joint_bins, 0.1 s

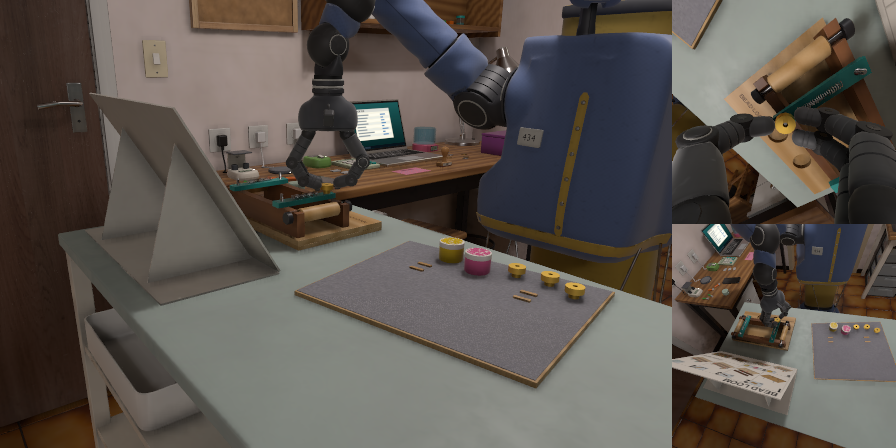R joints 144 32 -136 122 -56 30 -147, 639 -194 87, 1 0 -100, 75 -67 0, 21, tips 0 -23 158, 15 21 160, -15 21 160. Torso joints 453. Base. Camera 1281 591 319, -62 -73 -29, -76 64 0

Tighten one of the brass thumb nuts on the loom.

128 128 128 128 128 128 128 23 128 130 128 128 126 128 128 126 128 128 128 128 128
